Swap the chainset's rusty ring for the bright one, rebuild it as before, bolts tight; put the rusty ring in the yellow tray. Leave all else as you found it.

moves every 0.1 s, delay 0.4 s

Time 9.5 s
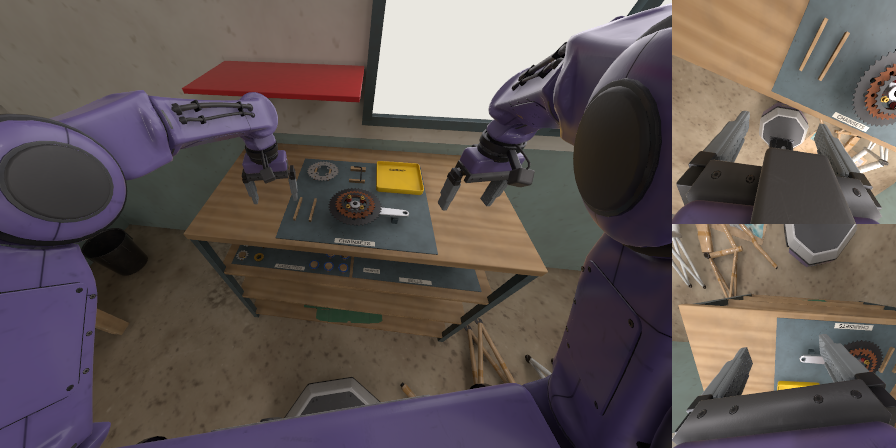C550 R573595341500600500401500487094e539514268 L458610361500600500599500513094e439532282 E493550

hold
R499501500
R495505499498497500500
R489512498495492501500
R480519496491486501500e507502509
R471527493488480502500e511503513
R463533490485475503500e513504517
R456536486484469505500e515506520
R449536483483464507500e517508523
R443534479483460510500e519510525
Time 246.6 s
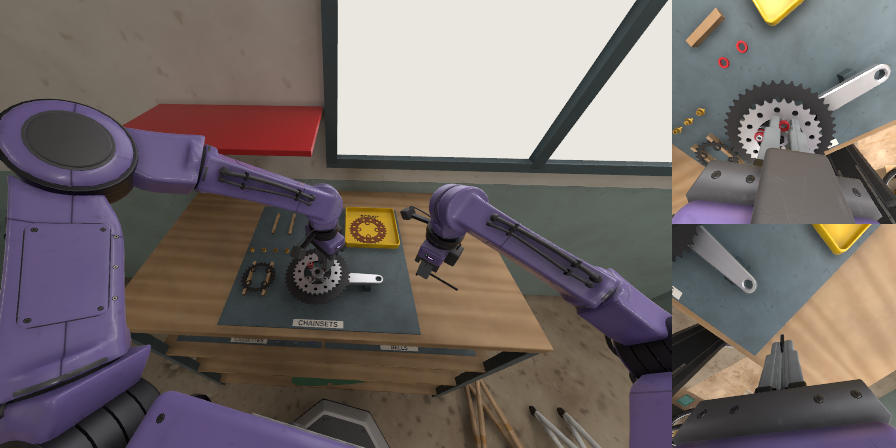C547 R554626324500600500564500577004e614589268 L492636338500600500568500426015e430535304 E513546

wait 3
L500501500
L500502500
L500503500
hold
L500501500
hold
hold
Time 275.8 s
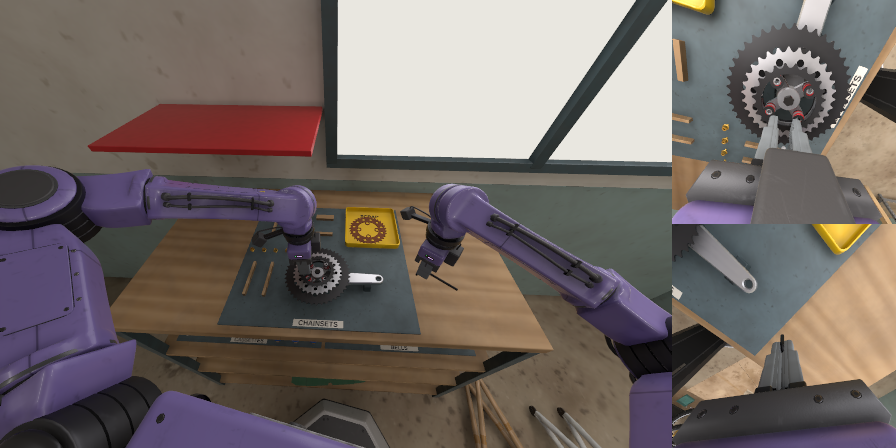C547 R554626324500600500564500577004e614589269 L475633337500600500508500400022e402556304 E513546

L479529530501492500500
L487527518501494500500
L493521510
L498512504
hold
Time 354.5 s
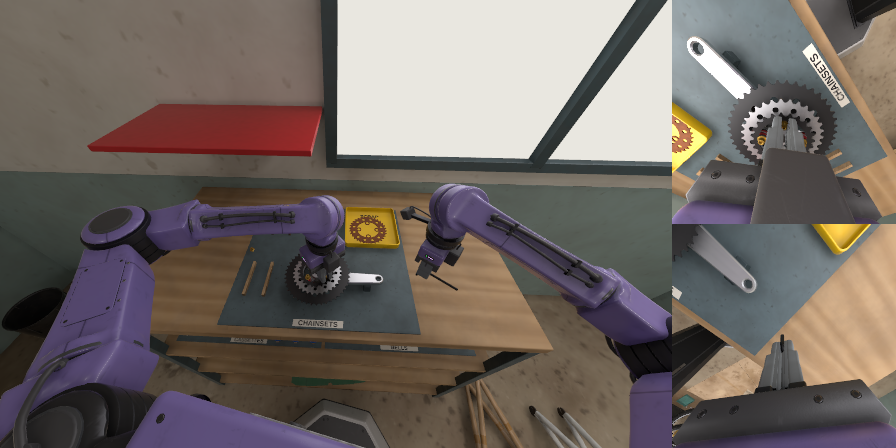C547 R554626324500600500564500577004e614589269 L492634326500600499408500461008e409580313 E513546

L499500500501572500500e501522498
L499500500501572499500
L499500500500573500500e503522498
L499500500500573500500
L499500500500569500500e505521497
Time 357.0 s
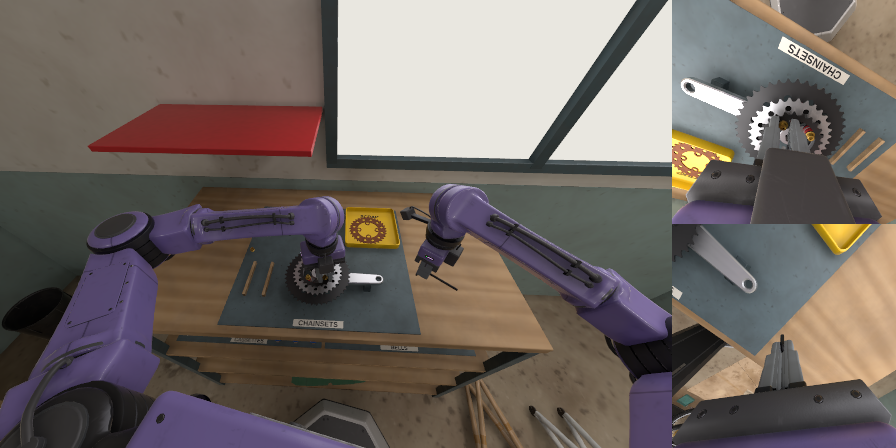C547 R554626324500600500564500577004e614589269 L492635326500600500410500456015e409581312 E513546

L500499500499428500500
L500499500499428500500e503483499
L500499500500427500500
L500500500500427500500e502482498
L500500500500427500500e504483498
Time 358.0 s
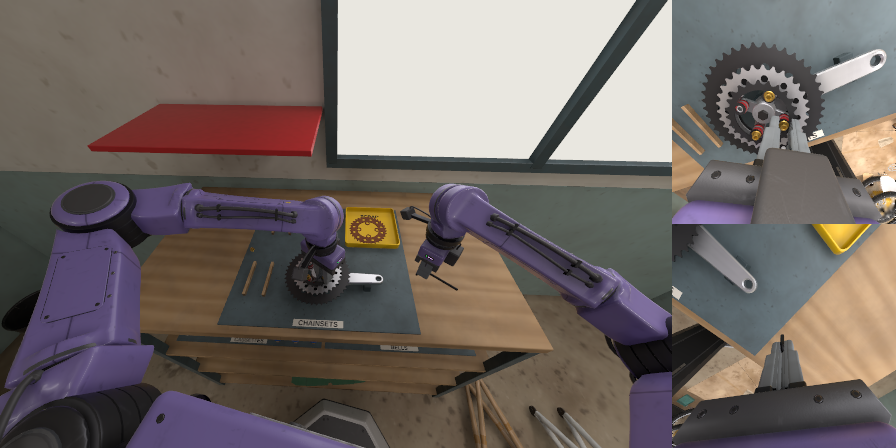C547 R554626324500600500564500577004e614589269 L492635326500600500591500458015e411564311 E513546

L500500500500432500500
L499500500500452500500
L499500500500476500485
L500500499500494500500
L500500500500505500500e499505501
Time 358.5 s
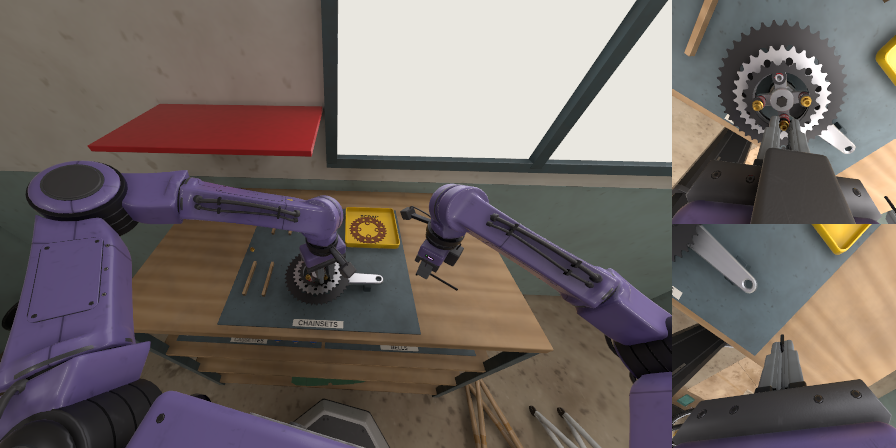C547 R554626324500600500564500577004e614589269 L492635326500600500578500563015e414554310 E513546

L500500499500526500500e496512503
L500500499500548500500
L500500499500564500500e493521505
L500500499500571500500
L500500499500573500500e493522504
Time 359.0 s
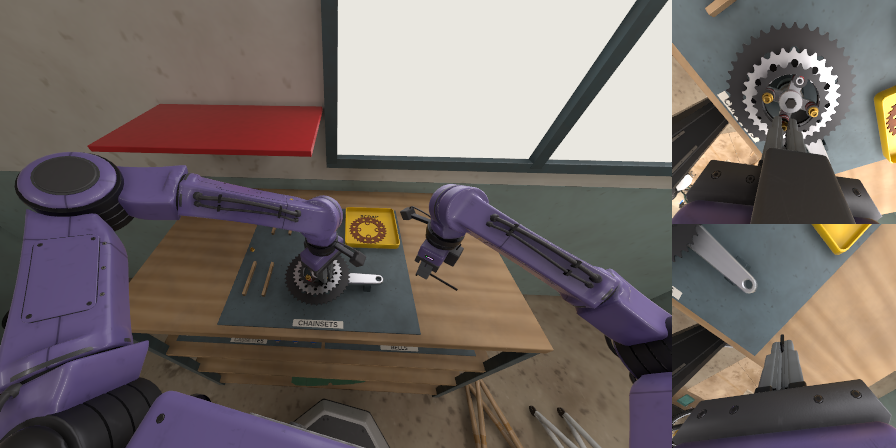C547 R554626324500600500564500577004e614589268 L492635326500600500571500571009e414553309 E513546

L499500499500573500500e495523504
L499500499500572500500
L499500499500572500500e496521503
L499500499500573500500
L499500499500573500500e497519502
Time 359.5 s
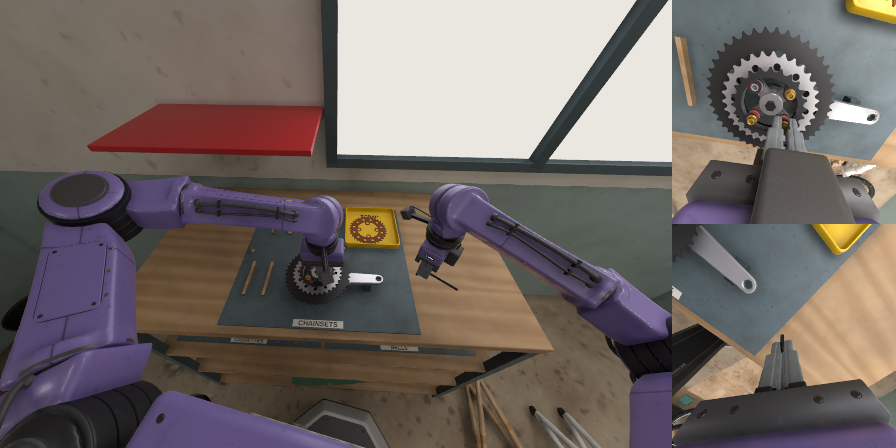C547 R554626324500600500564500577004e614589268 L492635326501600500596499474009e411562311 E513546

L499500499500573500500e498521502
L499500499500573500500
L499500500500573500500e497520501
L499500500500573500500
L499500500501572500500e499519501
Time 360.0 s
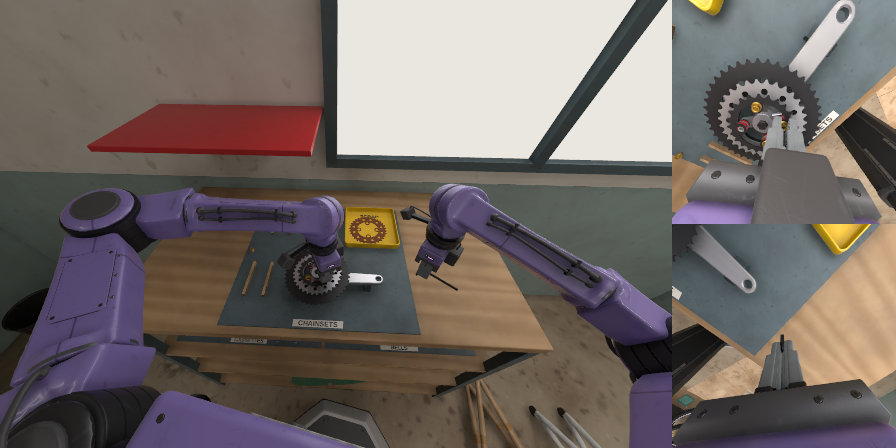C547 R554626324500600500564500577004e614589268 L492635326500600500518500402009e409571312 E513546

L499500500501572500500
L499500500500572500500e500518500
L499500500500573500500
L499500500500573499500e501521499
L499500500500573499500
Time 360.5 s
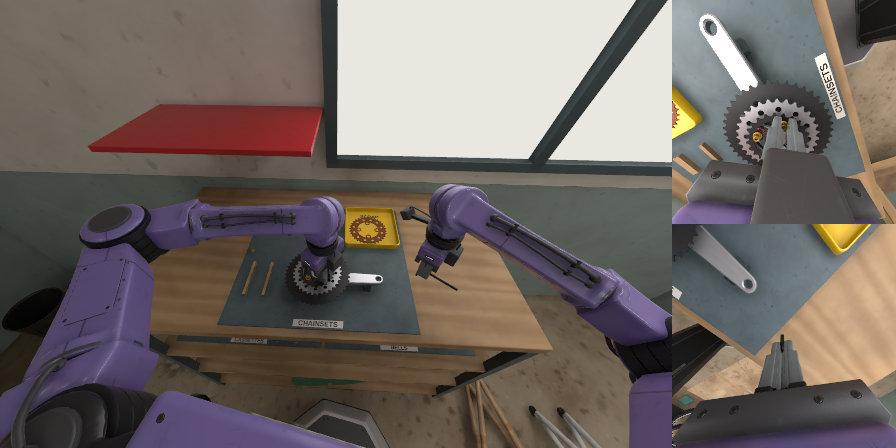C547 R554627324500600500564500577004e614589268 L492635326500600500419500441009e409580313 E513546

L499500500500573499500e500520498
L499500500501572500500
L500500500501572500500e502521498
L500500500500573500500
L500500500500573500500e503523497
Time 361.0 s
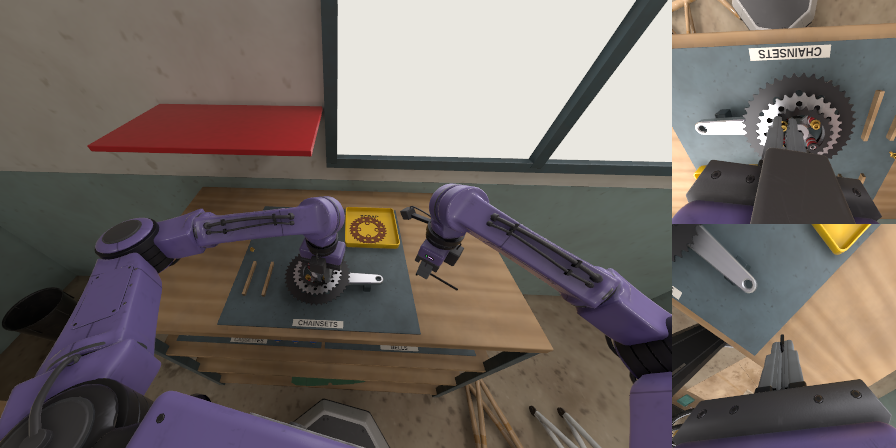C547 R554626324500600500564500577004e614589268 L492635326500600499412501548009e409588312 E513546

L500500500500569499500
L500500500500548499500
hold
L500500500500507500500
hold
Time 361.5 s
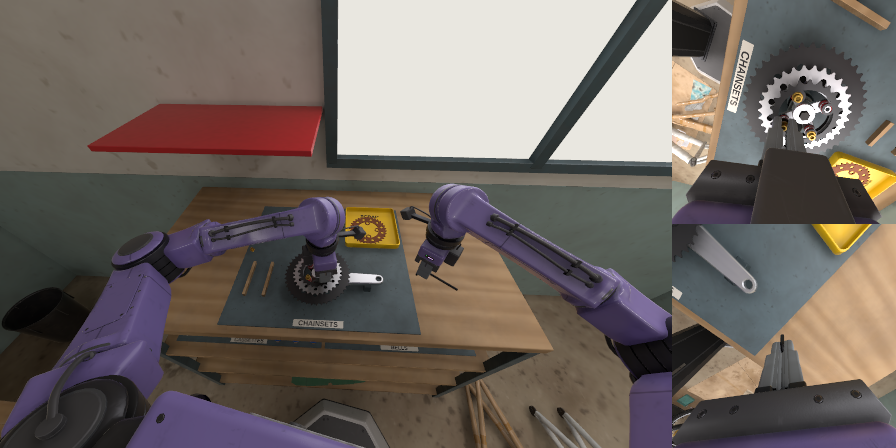C547 R554626324500600500564500577004e614589268 L492635326500600500504500600008e411596311 E513546

hold
L500500500500475500510e499494501
L500500499500450500507
L500500500500432500500e497481503
L500500500500428500500
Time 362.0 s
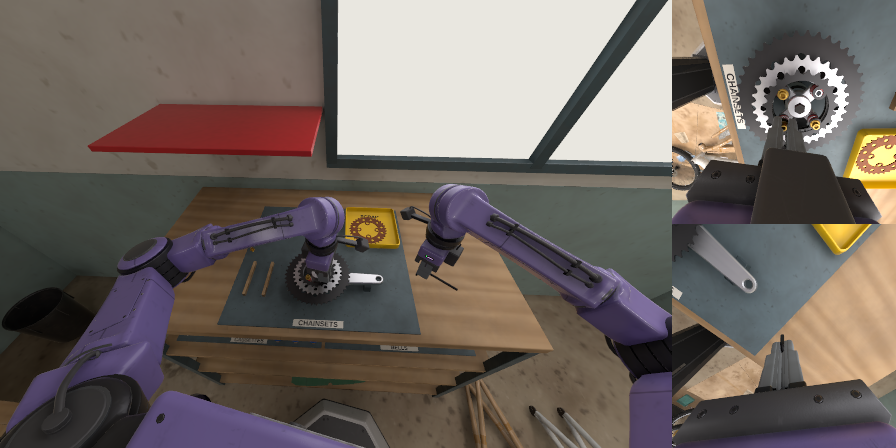C547 R554626324500600500564500577004e614589269 L492635327500600500525500597008e411598311 E513546

L500499500500427500500e497482502
L500499500500427500500
L500500499499428500500e498484501
L500500500499428500500
L500500500500427500500e500483501
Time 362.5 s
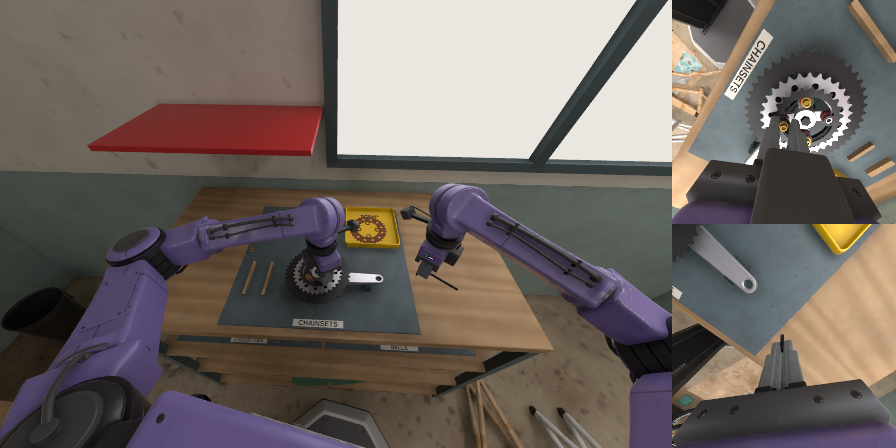C547 R554626324500600500564500577004e614589269 L492635327500600500437500578015e410590312 E513546

L500499500500427500500
L500500500500427500500e498483499
L499500500499427500500
L500500500499427500500e501484500
L500499500499428500500
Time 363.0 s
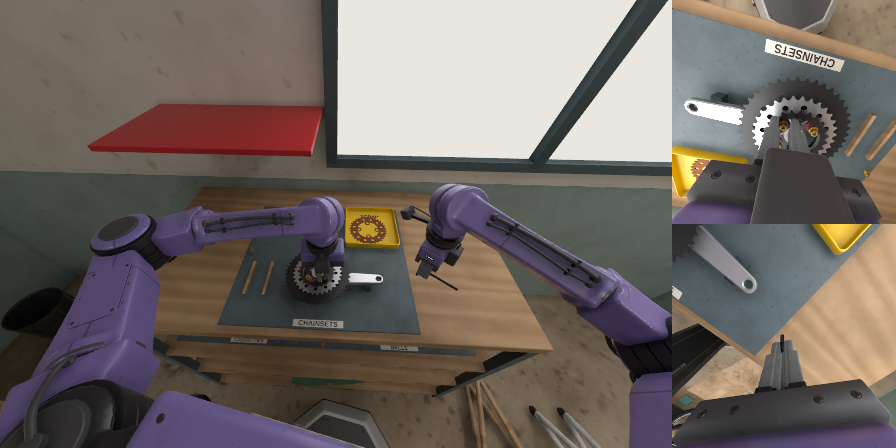C547 R554626324500600500564500577004e614589269 L492635326500600500403500477015e409582312 E513546

L500499499500428500500e501483499
L500500500500428501500
L500500499500427501500e502482499
L500499500499427500500
L500499500500427500500e501483498
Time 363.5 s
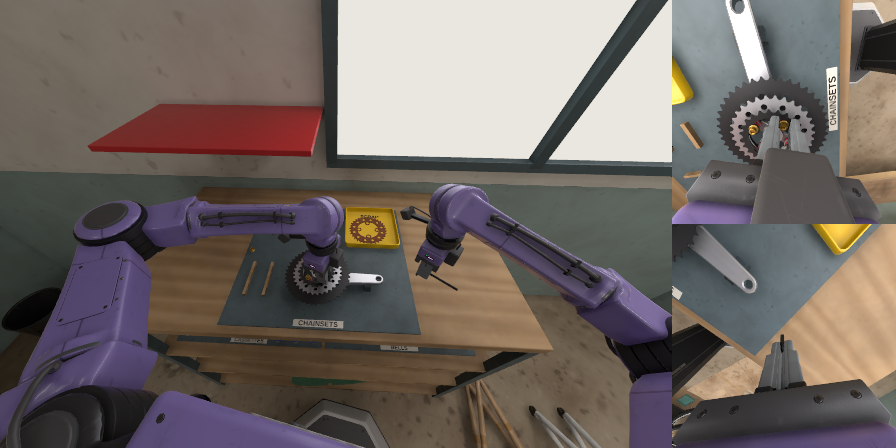C547 R554626324500600500564500577004e614589269 L492635326501600500478500402015e409574312 E513546

L500500500500427500500
L500500500500428500500e505482498
L500500500500428500500
L500499500500428500500e505482497
L500499500500427500500
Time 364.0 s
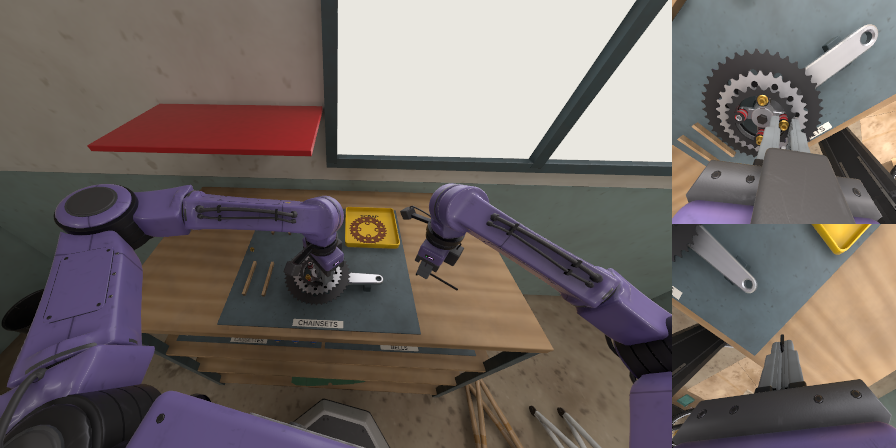C547 R554626324500600500564500577004e614589269 L492635326500600500579500439015e410566312 E513546

L500500500499427500500e506481496
L500500500500431500500
L500500500500452500500
L500499499500476500484
L500500499500494499500
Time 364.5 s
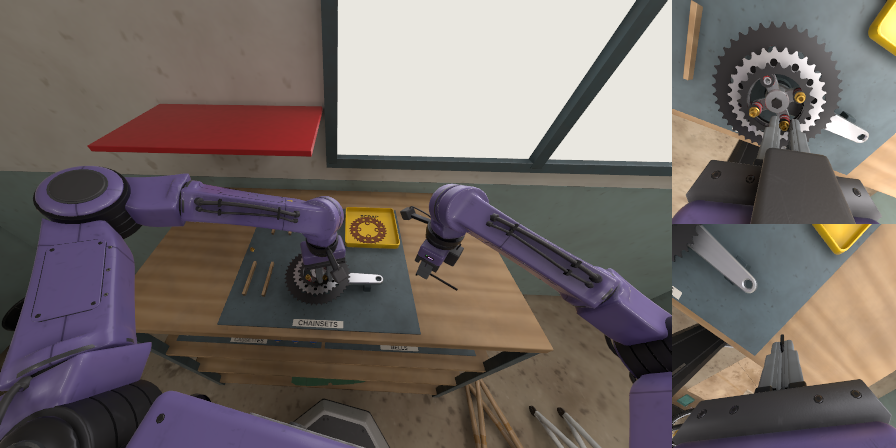C547 R554626324500600500564500577004e614589269 L492635326500600500590500545015e413556310 E513546

L499499500500505500500e497505501
L499500500500526500500e495512503
L499500500500548500500
L499500500500564500500e492520504
L499500500500570500500
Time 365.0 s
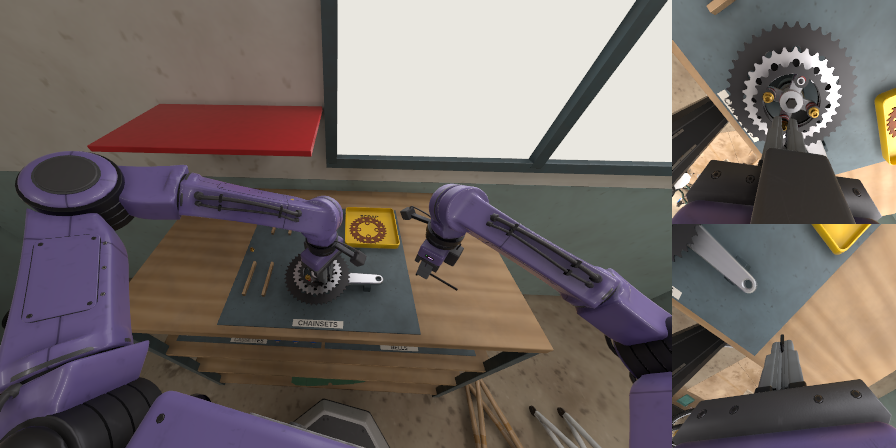C547 R554626324500600500564500577004e614589268 L492635326500600500564500576009e414553309 E513546

L499500500500572500500e493522504
L499500500500573500500
L499500500500573499500e494522503
L499500500500573499500e496523503
L499500500500573500500
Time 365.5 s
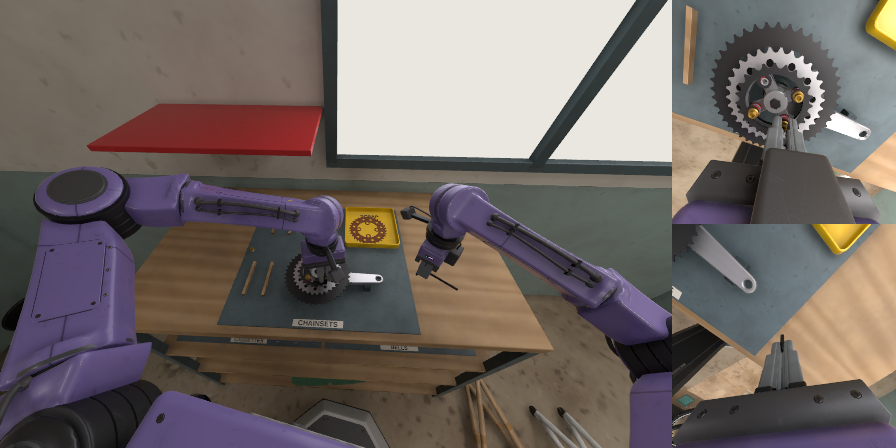C547 R554626324500600500564500577004e614589268 L492635326500600500600500496009e412560311 E513546

L499500500501573500500e497519502
L499500500501572500500
L499500500500572500500e496520501
L499500500500573500500
L499500500500573500500e499521501
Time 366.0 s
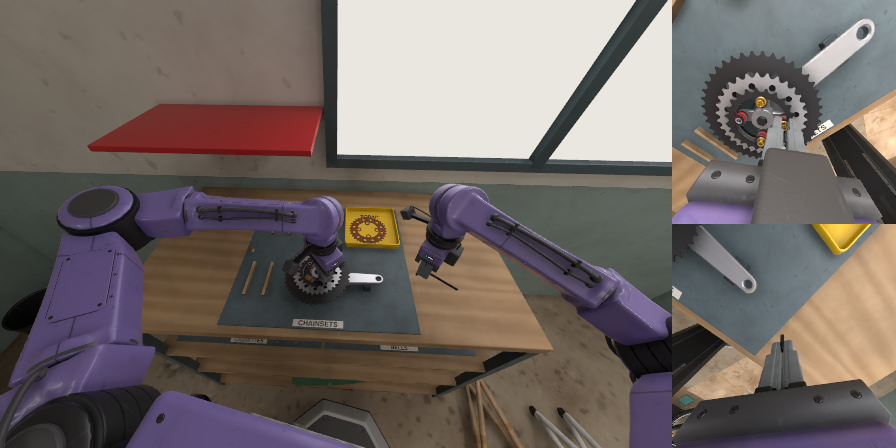C547 R554626324500600500564500577004e614589268 L492635326500600499539499408009e410570312 E513546

L499500500501573500500
L499500500501572499500e499520499
L499500500500573499500
L499500500500573500500e501518500
L499500500500573500500
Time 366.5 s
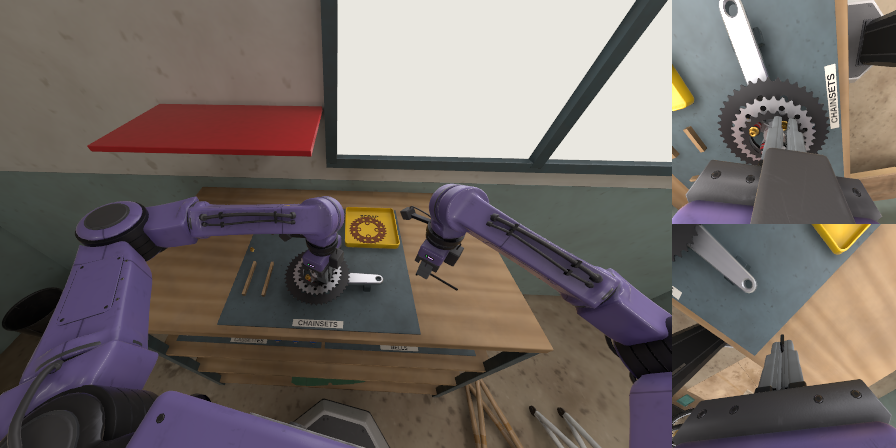C547 R554626324500600500564500577004e614589268 L492635326500600499434500425009e409578312 E513546

L499500500501572500500e501519499
L499500500501572499500
L499500500500573499500e502520498
L499500500500573500500
L499500500500573500500e504521498
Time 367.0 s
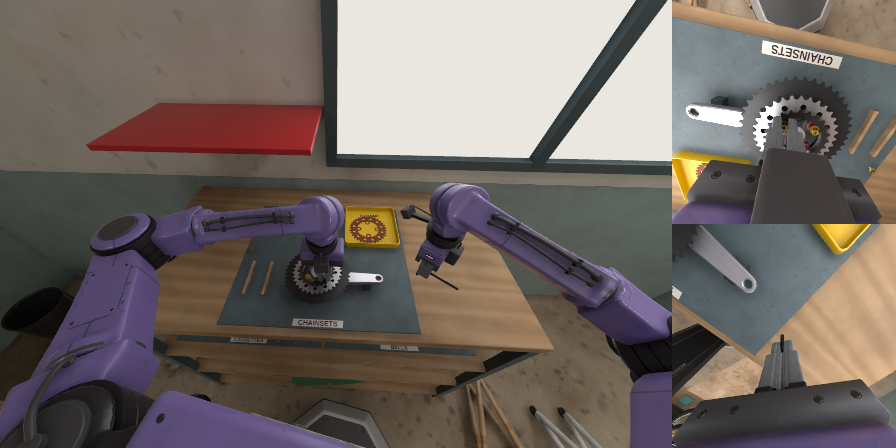C547 R554625324500600500564500577004e614589269 L492635326500600499404500527008e409585312 E513546

L499500500501572500500
L499500500501568500500e504521497
L499500500500548500500
L499500500500524500500
hold
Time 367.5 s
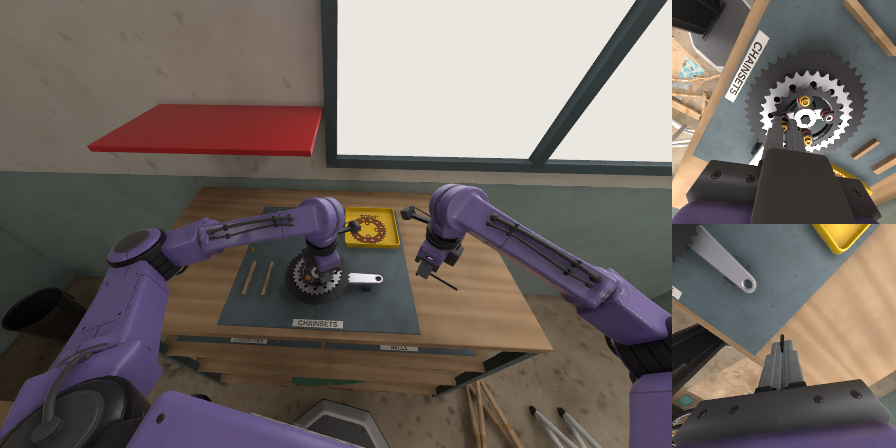C547 R554626324500600500564500577004e614589268 L492635326500600499482501598008e410594311 E513546

hold
L499500500500500500500
hold
hold
L499500500500474500510
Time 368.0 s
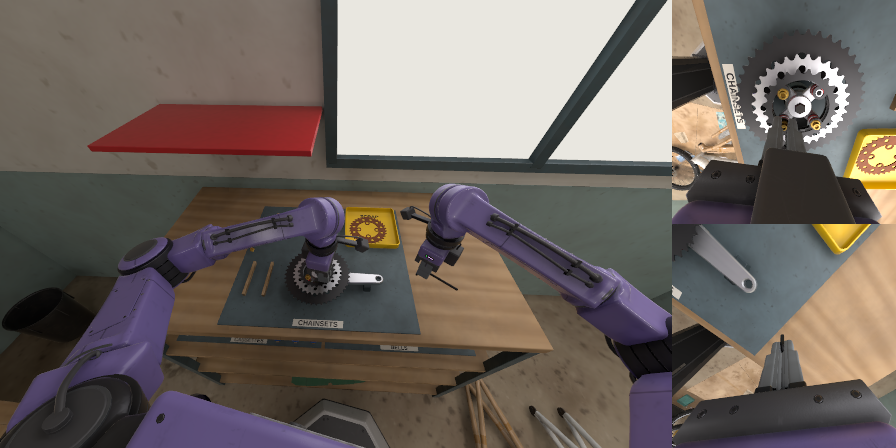C547 R554626324500600500564500577004e614589269 L492635327500600500525500597008e411598311 E513546

L499500500500449500507e497486502
L500499500500432500500
L500499499500428500500e496481502
L500499499500428500500
L500500499499427500500e499481502
L500500500499427500500
L500500500499427500500e498483501
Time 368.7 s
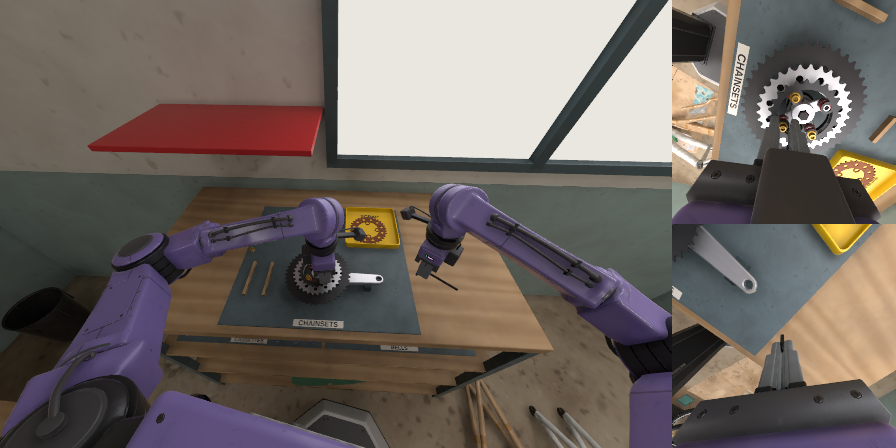C547 R554626324500600500564500577004e614589268 L492635326500600500467500594015e410592312 E513546

L500499500500428500500
L500500500500428501500e500484501
L500500500500427501500
L500500500500427500500e500485500
L500499500500427500500
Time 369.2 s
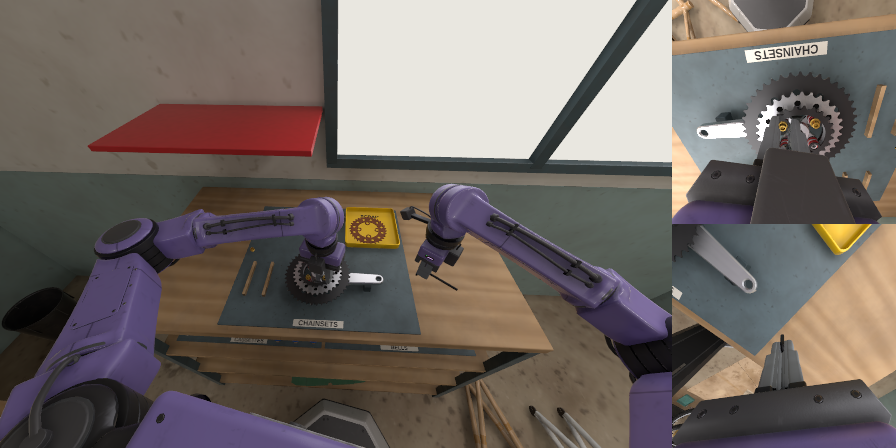C547 R554626324500600500564500577004e614589268 L492635326501600499401501510015e409584312 E513546

L500499500500427500500e502483500
L500499500499427500500
L500500500500428500500e501483499
L500500500500428500500
L500500499500428500500e502482498
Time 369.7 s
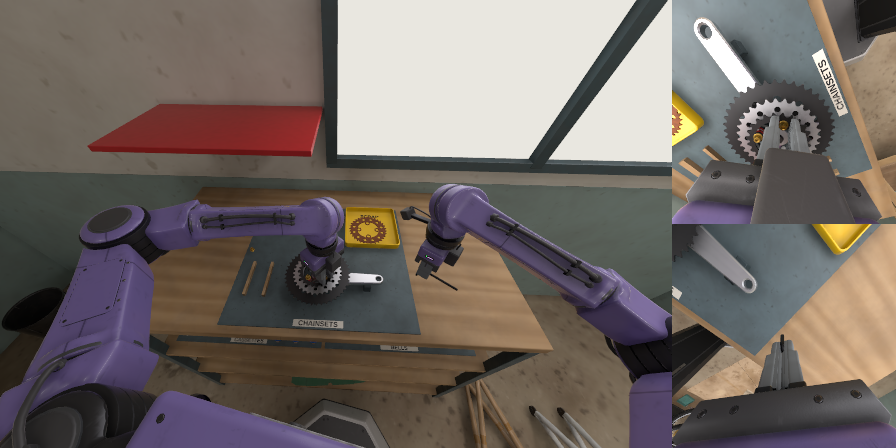C547 R554626324500600500564500577004e614589268 L492635326500600500448500415015e409576312 E513546

L500500499499427500500e503482498
L500500499499427500500
L500499500500427500500e504482498
L500499501500427500500
L500500500500428500500e505482497
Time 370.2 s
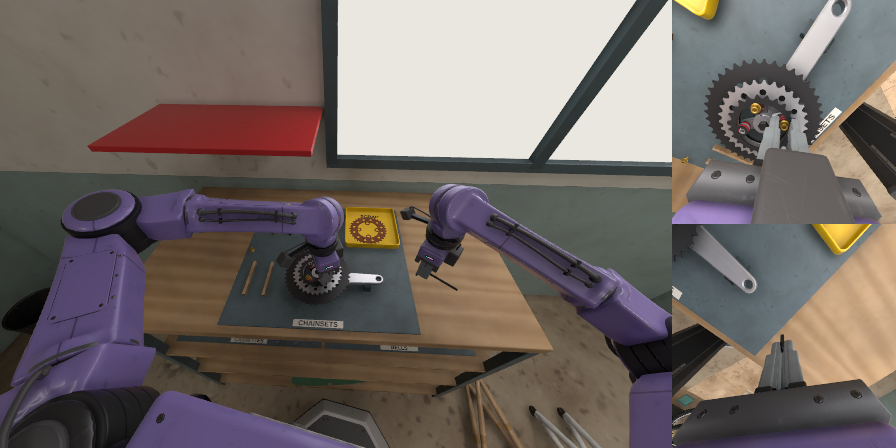C547 R554626324500600500564500577004e614589269 L492635326500600500554500416015e410567312 E513546

L500500500500428500500
L500500500500428500500e507481496
L500499500500431500500
L500500500500452500500
L500499500500476500485
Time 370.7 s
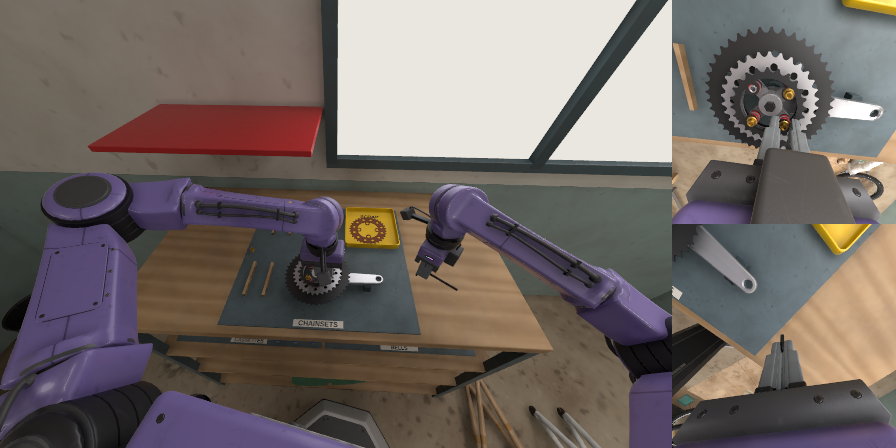C547 R554626324500600500564500577004e614589269 L492635326500600500599500512015e412559310 E513546

hold
L500499500500505500500
L500499499500526500500e495511503
L500499499500548500500
L500499499500564499500e491521504
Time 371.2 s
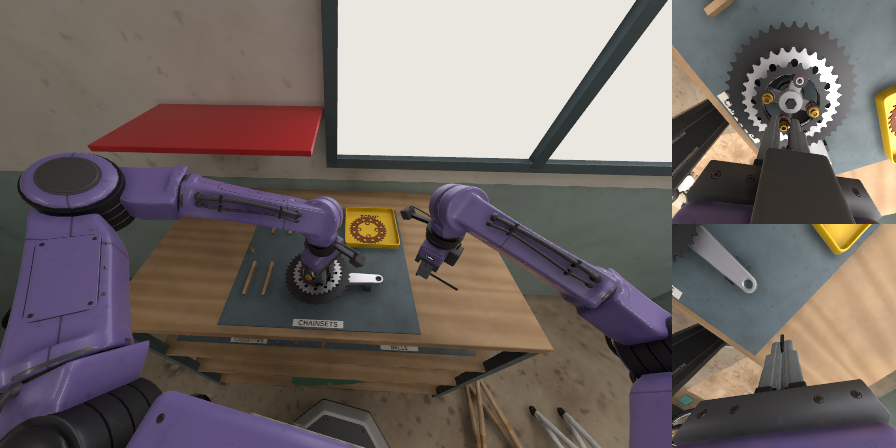C547 R554626324500600500564500577004e614589269 L492635326500600500563500577009e414552309 E513546

L500499499500570499500e492523504
L499499499500572500500
L499499499500573500500e495523504
L499500499500573500500
L499500499500573500500e497521503
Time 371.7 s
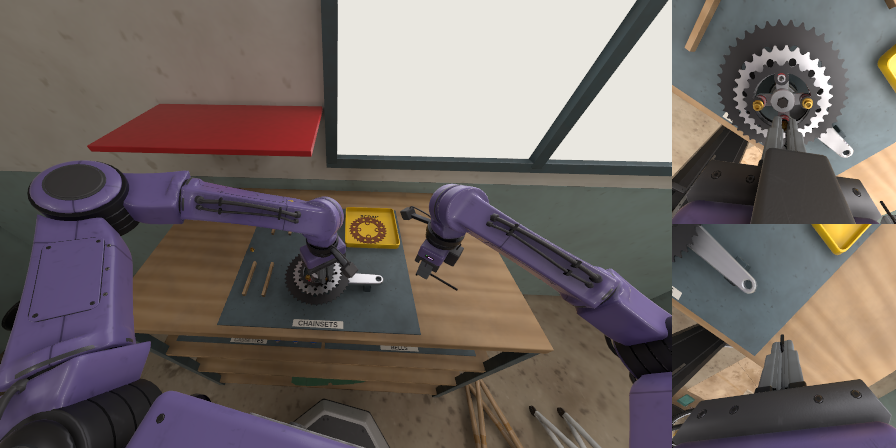C547 R554626324500600500564500577004e614589268 L492635326500600500596500529009e412559310 E513546

L499499499500572500500
L499499499500572500500e498519502
L499499500500573500500
L499499500500573500500e497519501
L499500500500573500500
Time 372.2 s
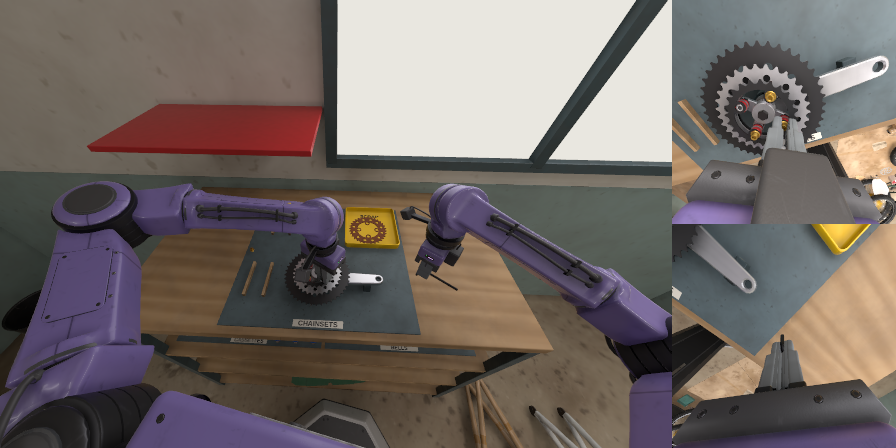C547 R554626324500600500564500577004e614589268 L492635326500600500568500426009e410568312 E513546

L499500500500573500500e499519501
L499500500500573500500
Re500498500 L499500500500573499500e499520500
L500500500501573499500
L500500499501573499500e500521499
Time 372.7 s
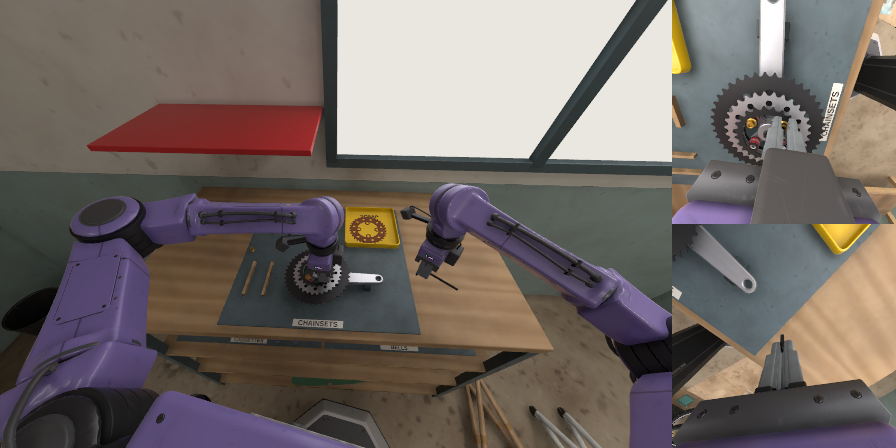C547 R554626324500600500564500577004e614589269 L492635326500600499463499407009e409576312 E513546

L500500499501573500500
L499500499500573500500e502521499
L499500499500573500500
L499500499500573500500e501521498
L499500500500573500500
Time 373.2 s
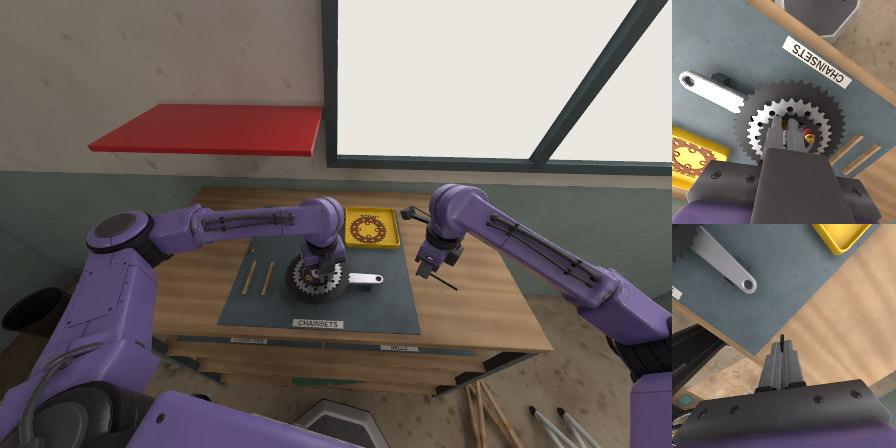C547 R554626324500600500564500577004e614589268 L492636327501600500400501493009e409585312 E513546

L499500500500573500500e503520498
L500500500500573500500
L500501500500569500500e504520497
L500501500500548500500
L500501500500524500500
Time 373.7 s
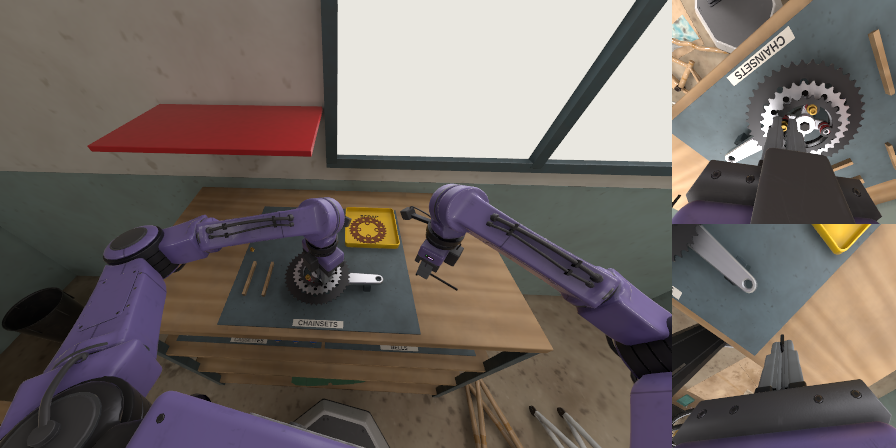C547 R554626324500600500564500577004e614589269 L492635326500600500451500587009e410593312 E513546

hold
hold
hold
L500501499500475500510
L500501499500450500507e496487502
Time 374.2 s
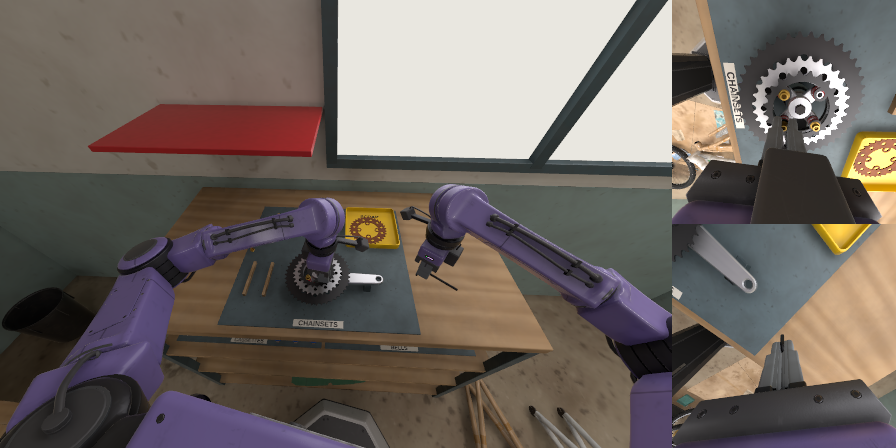C547 R554626324500600500564500577004e614589269 L492636327500600500524500597008e411598311 E513546

L500500500500432500500
L500499500500428500500e495482502
L500499500500428500500
L500499500500427500500e496483501
L500499500500427500500
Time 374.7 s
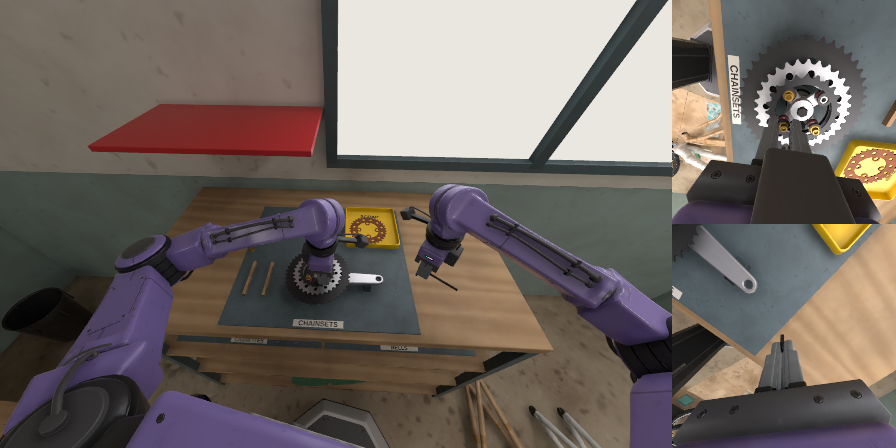C547 R554626324500600500564500577004e614589268 L492636326500600500488500599015e410594312 E513546

L500500500500427500500e498483501
L500500500500428500500
L500500500500428500500e500482501
L500499500500427500500
L500500500500427500500e500483500
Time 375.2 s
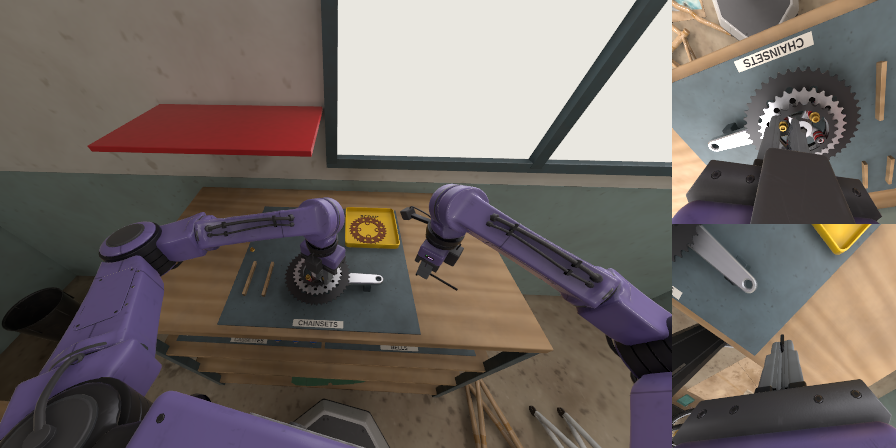C547 R554626324500600500564500577004e614589268 L492636326500600500405500532015e409586312 E513546

L500499500500427500500
L500500499499428500500e502486500
L500499500500427500500
L500500500500427500500e501484499
L500500500500427500500
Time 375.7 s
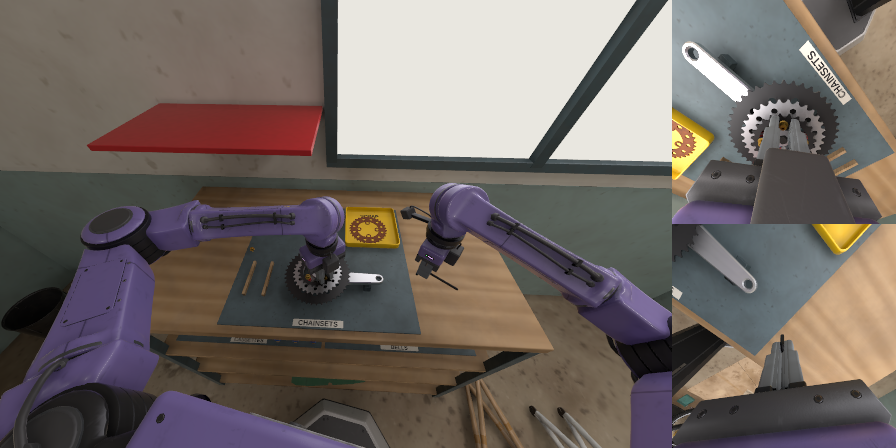C547 R554626324500600500564500577004e614588269 L492635326500600500430500429015e409577312 E513546

L500500499500428500500e503484499
L500499500500428500500
L500500500499428500500e503482498
L500500500499427500500e503480497
L500500500500427500500e504482497
